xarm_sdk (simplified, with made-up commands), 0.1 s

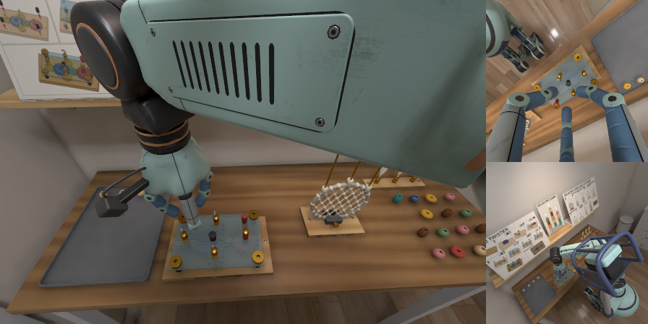R 320 288 217, 1 0 -100, 92 40 0, 33, tips 0 -25 147, 22 12 147, -21 12 146. Base. Head -3 42. Camera 105 206 518, 74 -4 -67, -5 -100 0
arm.set_servo_cartesian([320.0, 287.8, 216.7, 179.7, 0.4, 113.6])
arm.set_gripper_position(199)
arm.move_thumb(0.0, -24.6, 146.7)
arm.move_index(21.6, 12.1, 146.7)
arm.move_middle(-21.4, 11.9, 146.1)
base.move(0.0, 0.0, 0.0)
head.move(-2.9, 42.0)

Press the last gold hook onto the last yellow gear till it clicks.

finish()
